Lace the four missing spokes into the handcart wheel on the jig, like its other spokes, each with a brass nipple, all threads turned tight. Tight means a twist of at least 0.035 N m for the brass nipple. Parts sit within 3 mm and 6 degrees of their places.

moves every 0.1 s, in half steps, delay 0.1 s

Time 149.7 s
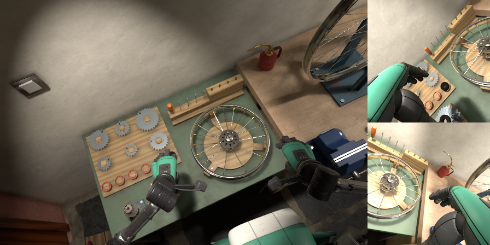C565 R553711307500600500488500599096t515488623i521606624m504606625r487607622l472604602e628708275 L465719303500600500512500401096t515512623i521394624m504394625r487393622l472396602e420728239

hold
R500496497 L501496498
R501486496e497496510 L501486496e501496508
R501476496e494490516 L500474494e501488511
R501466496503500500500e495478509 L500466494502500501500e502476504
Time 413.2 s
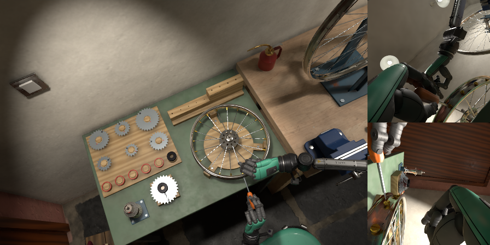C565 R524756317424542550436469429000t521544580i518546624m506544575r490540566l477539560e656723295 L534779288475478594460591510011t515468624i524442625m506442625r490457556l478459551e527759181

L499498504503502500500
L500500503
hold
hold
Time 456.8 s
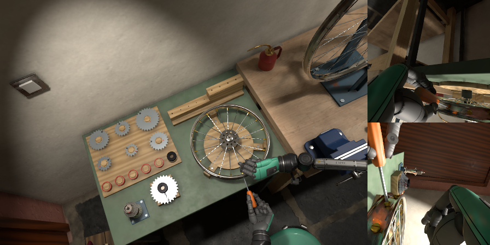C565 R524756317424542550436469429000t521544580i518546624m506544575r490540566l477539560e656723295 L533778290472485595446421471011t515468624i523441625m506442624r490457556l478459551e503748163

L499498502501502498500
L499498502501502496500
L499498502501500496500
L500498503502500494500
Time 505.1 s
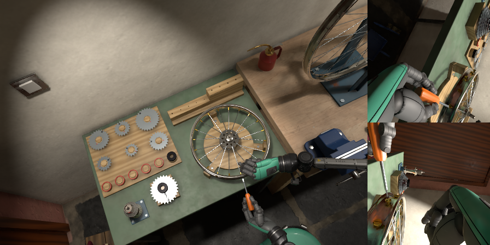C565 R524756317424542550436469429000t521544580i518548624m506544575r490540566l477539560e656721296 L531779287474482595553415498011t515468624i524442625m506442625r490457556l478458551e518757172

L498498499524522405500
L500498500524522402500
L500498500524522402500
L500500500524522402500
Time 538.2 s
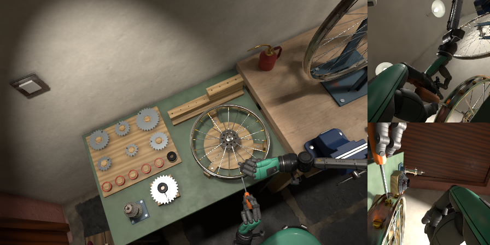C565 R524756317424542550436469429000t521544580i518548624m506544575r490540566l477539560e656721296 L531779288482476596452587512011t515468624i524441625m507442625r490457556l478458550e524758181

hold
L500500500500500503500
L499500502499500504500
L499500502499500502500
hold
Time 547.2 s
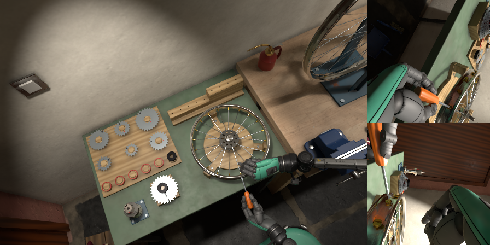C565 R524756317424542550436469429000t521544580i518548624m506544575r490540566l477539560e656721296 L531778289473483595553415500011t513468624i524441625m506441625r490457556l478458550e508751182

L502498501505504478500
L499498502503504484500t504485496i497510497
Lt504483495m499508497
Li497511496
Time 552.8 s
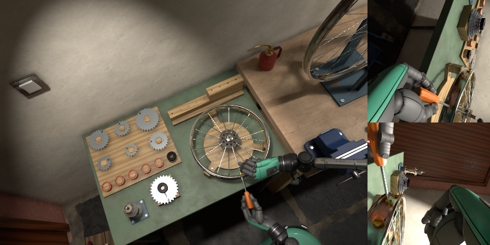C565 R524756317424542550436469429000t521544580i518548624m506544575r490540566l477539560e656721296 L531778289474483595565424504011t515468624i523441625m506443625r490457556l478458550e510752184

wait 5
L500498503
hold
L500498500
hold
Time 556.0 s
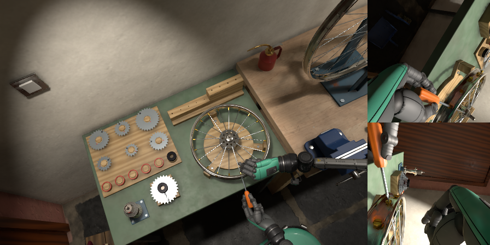C565 R524756317424542550436469429000t521544580i518548624m506544575r490540566l477539560e656721296 L531778289475483595543410495011t514468624i523441625m506443625r490457556l478458550e507751180

L500498500500500500500
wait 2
R506500505488508492500 L500500497497498513500
R509502511476516485500 L501502496493496523500
R512502513473520482500 L502502491496496517500
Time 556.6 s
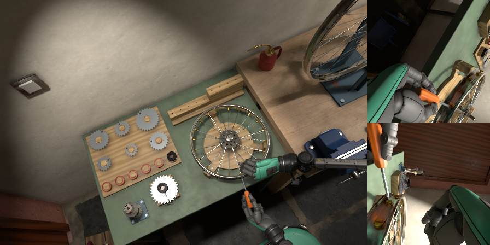C565 R525756317426545550434468432000t521544580i518548624m506544575r490540566l477539560e656719297 L531778289475483595546411496011t514468624i523441625m506443625r490457556l478458550e507751180

R512504513474520481500 L503502490
R512504513473520479500 L505500485501500493500
R511504512472520481500 L504500483504504480500
R512504513472520481500 L503498487512508455500
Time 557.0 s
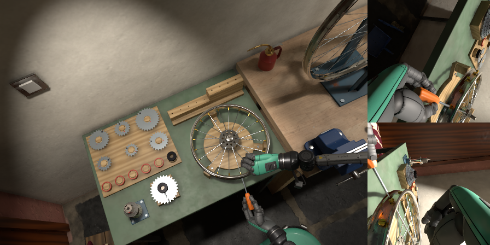C565 R528758320442565549420467450000t521544580i518548624m506544575r490540566l477539560e654705303 L532779287474483595551414499011t514468624i523441625m506443625r490457556l478458550e508751180

R512504513473520479500 L504498493517514431500
R511504515474520481500 L503496497522516419500e455468454
R510504513474520481500 L501498498522518416500
R510506513474518481500 L500498500522518416500
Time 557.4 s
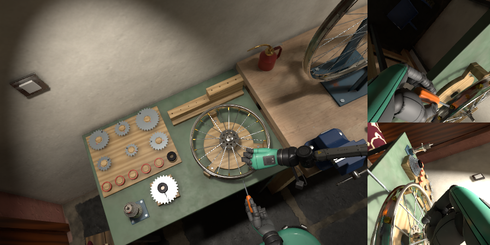C565 R532759323459581542410470469000t521544580i518548624m506544575r490540566l477539560e648690306 L532778285475483595507401485011t514468624i523441625m506443625r490457556l478458550e501747171

R510510513476516482500 L500498500522518416500
R509522511484512488500 L500498500522518416500
R506532505494506495500 L500500500522520416500
R504542501498502499500 L502500501522520416500
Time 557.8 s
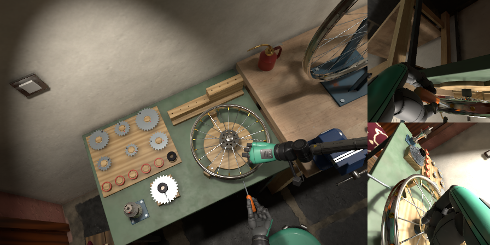C565 R534762326473591532404477484000t521544580i518548624m506544575r490540566l477539560e640677306 L532778285476483596453416473011t514468624i523441625m506443625r490457556l478458550e497743161

R503542503 L501502498521518418500
R511526509 L500502497522518419500e570540489
R515508516 L498500499524516417500
R520500523 L496496502524516417500
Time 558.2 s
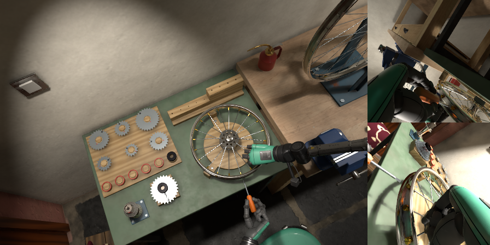C565 R536771327475592531403478486000t521544580i518548624m506544575r490540566l477539560e640684306 L533779285479483596407473475011t514468624i523441625m506443625r490457556l478458550e511751154

R522498530 L497498500524520417500
R524498536 L496500499525522419500
R521500537 L497500500522522419500
R517500536 L499500502521520418500
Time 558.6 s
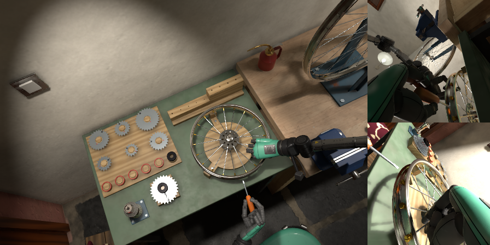C565 R540770333475592531403478486000t521544580i518548625m506544575r490540566l477539560e642682306 L532779285480480596408537489011t514468624i523441625m506443625r490457556l478458550e519756162

R514498536 L502498501520518425500
R511500533 L503498500514510454500
R508500531i499500500
R505498522 L500498500500500497500
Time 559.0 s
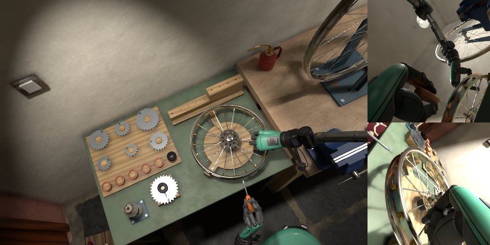C565 R543771341475592531403478486000t521544580i518548625m506544575r490540566l477539560e640680306 L532779285481477595437578506011t514468624i523441625m506443625r490457556l478458550e526759173

R502494513
R500476503
R500456497 L503500500
R498450493502498501500
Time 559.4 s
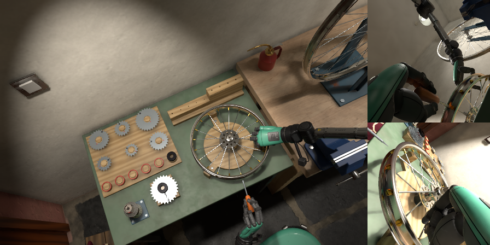C565 R544769344475592531403478486000t521544580i517548625m506544575r490540566l477539560e639678306 L531778285481477595439579506011t514468624i523441625m506443625r490457556l478458550e527759173

R495456488505496504500
R487472475512490508500
R477486465521484513500
R476496461527482518500
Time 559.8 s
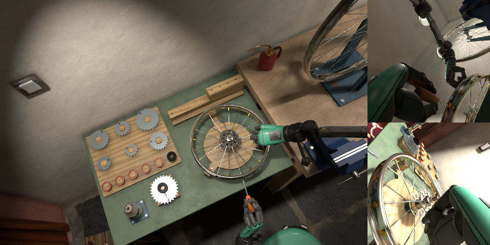C565 R543760342472590533404476483000t521544580i517548625m506544575r490540566l477539560e643674305 L532778285481477595438579506011t514468624i523441625m506443625r490457556l478458550e527759173

R476496461527480521500
R476494461526480519500
R474496459526480519500 Lt503480493i498514495m500507497
R476498461528480519500
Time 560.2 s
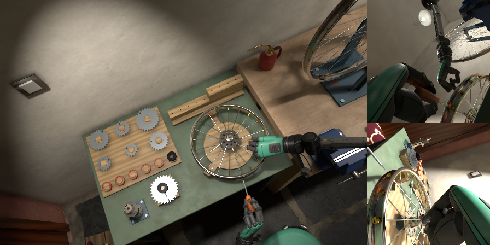C565 R536758333454577544413469462000t521544580i517548625m506544575r490540566l477539560e652691305 L532778285481477595438578506011t514468624i523441625m506443625r490457556l478458550e527760173

R476498461528480519500
R474496462526480519500
R474496459526480519500
R473498461526480519500
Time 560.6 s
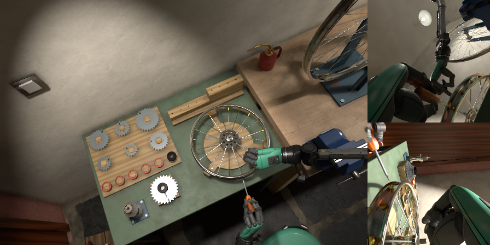C565 R530757324437559550424467443000t521544580i517548625m506544575r490540566l477539560e656707302 L532779285481477595438578506011t515468624i524442625m506443625r490457556l478458550e527760173

R476498464524482518500
R486498477515490513500
R495498493506496505500
hold
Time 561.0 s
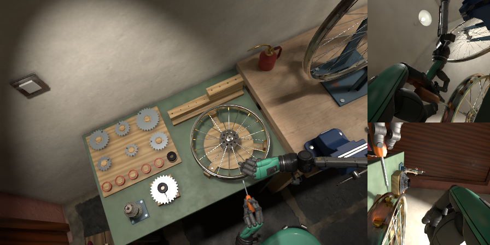C565 R525756317425542550436469430000t521544580i517548625m506544575r490540566l477539560e656718298 L532779285481477595438578506011t515468624i524442625m506443625r490457556l478458550e527760173

hold
hold
Le486496504
Le468492507
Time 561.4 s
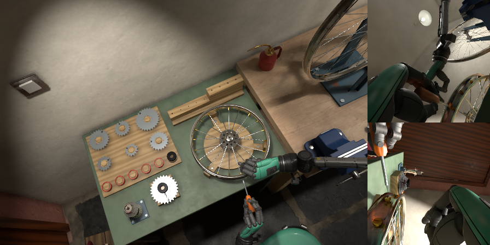C565 R524755317424542550436469429000t521544580i517548625m506544575r490540566l477539560e655718298 L532779285481477595438578506011t515468624i524442625m506443625r490457556l478458550e527760173

Le458488509
Le456486512
R500500500 Le459484514
Le460482519
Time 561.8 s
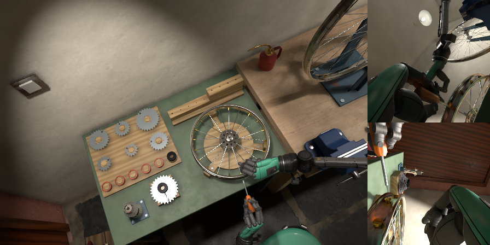C565 R524755317424542550436469429000t521544580i517548625m506544575r490540566l477539560e655718298 L532778285481477595438579506011t515468624i524442625m506443625r490457556l478458550e519757174

Le462482520
Le465482523
Le468482522
hold
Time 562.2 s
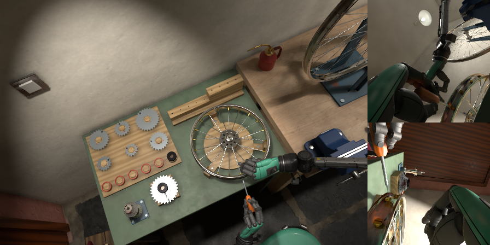C565 R524756317424542550436469429000t521544580i517548625m506544575r490540566l477539560e655719298 L532778285481477595438579506011t515468624i524442625m506443625r490457556l478458550e511753179

hold
Lt504480493i497514494
hold
hold
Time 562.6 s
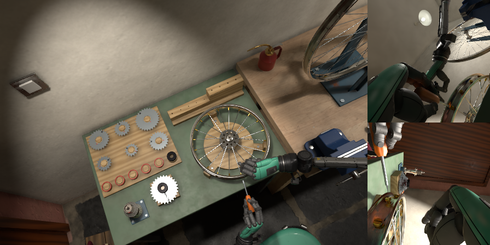C565 R524756317424542550436469429000t521544580i517548625m506544575r490540566l477539560e655718298 L532778285481477595438578506011t515468624i524442625m506443625r490457556l478458550e508752180

L497502503503502500500
L496504507504502498500
L497502510503502497500
L498500509501500496500
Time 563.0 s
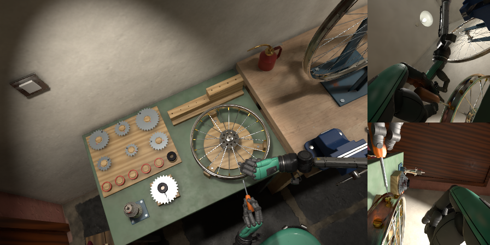C565 R524756317424542550436469429000t521544580i517548625m506544575r490540566l477539560e655718298 L531779286481476595439579508011t515468624i524442625m506443625r490457556l478458550e509752182

hold
hold
hold
L499498502500498503500
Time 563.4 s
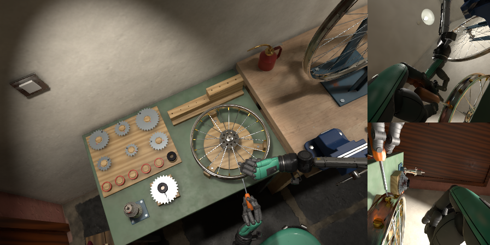C565 R524756317424542550436469429000t521544580i517548625m506544575r490540566l477539560e655718298 L531779287481476595440580509011t515468624i524442625m506443625r490457556l478458550e510752183

L499496504
L499496504499498502500
hold
hold
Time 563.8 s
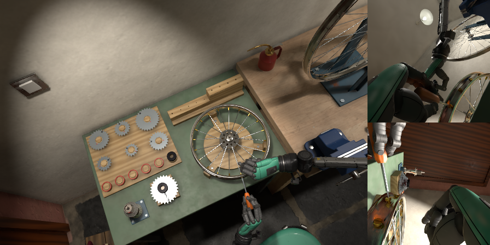C565 R524756317424542550436469429000t521544580i517548625m506544575r490540566l477539560e655718298 L531779288480476595439579507011t515468624i524442625m506443625r490457556l478458550e510752183

L501500498
L503502497501500498500
hold
L500498500
hold
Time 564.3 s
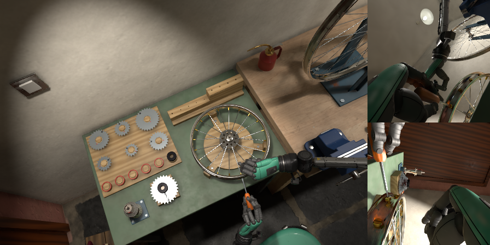C565 R524756317424542550436469429000t521544580i517548625m506544575r490540566l477539560e655718298 L531779287480475595440579508011t515468624i524442625m506443625r490457556l478458550e511753183

L499498502
L500500503
hold
L502500501499500502500
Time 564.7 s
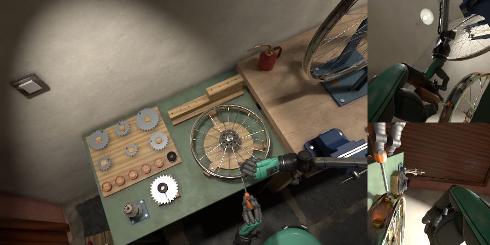C565 R524756317424542550436469429000t521544580i517548625m506544575r490540566l477539560e655718298 L531779288480475595440579508011t515468624i524442625m506443625r490457556l478458550e511753184

L500500500497500503500
L500500500
L499498502
L499498504500500503500
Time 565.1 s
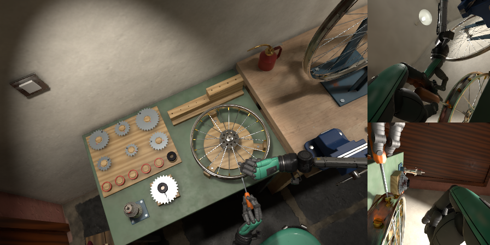C565 R524756317424542550436469429000t521544580i517548625m506544575r490540566l477539560e655718298 L531779288480476595439579507011t515468624i524442625m506443625r490457556l478458550e510752183

L499498504499498504500
L499500502499498507500
L498500499498498509500
L499498502497496516500
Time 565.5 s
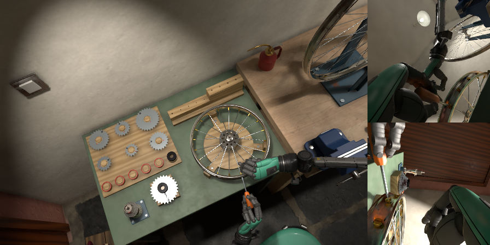C565 R524756317424542550436469429000t521544580i517548625m506544575r490540566l477539560e655718298 L531779288480476595436577506011t515468624i524442625m506443625r490457556l478458550e510752183

L499498502496496520500e480488493
L500498500497498516500
hold
hold
